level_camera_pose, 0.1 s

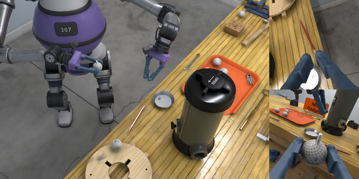R -146 921 914, 97 11 -24, -24 0 -97, 38. L 81 893 831, -35 83 -44, -77 2 64, 7. Camera 1059, 2 76 65, 100 -2 0
R464730478597511476476500403038 L520723458465583456423502564007

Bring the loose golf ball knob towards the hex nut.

R464730479597511476476500403000 L522725458470582452417502555010
